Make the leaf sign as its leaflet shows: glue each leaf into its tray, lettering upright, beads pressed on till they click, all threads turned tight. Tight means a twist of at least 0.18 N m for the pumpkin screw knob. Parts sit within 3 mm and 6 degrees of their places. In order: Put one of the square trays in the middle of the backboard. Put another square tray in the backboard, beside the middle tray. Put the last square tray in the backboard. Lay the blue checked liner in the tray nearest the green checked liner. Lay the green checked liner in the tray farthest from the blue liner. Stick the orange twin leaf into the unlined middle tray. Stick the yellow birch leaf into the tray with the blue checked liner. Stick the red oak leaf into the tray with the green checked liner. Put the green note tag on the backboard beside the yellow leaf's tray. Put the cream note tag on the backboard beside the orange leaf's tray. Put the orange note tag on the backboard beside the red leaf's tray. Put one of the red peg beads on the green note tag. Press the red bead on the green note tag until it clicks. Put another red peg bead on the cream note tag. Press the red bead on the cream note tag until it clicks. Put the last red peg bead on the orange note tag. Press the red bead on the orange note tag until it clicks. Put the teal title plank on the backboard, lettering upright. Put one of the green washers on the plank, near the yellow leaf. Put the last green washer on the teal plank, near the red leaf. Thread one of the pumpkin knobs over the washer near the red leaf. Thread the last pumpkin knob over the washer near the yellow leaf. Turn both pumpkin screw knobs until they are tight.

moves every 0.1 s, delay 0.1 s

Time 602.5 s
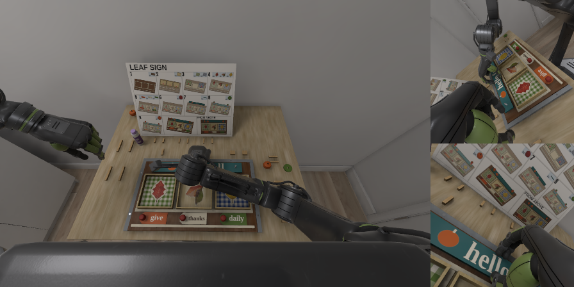C556 R483644322501600502504498600027t515526624i524567624m507569625r489543557l478542551e553620280 L412604309500600500400500500018t515477624i515430625m506457574r490460566l479461560e367552242 E500556

Rt501508498i499498500m499495499r500499500
Rt500502499i500502500m499499499r500500502l501498502
Rt500495500i500506500m500504500r500499505l501498506
Rt500492501i501508501m500505501r500498508l501498507
Ri500506501m500505501
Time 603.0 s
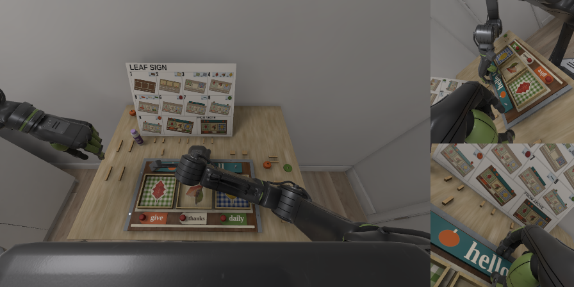C556 R483644322501600502504498600035t515523624i524572625m506573625r490542562l479539557e553620280 L412604309500600500400500500018t515477624i515430625m506457574r490460566l479461560e367552242 E500556

Rm500502500r500498503
Rr500500502l500500501
Rr500500501
R501500499
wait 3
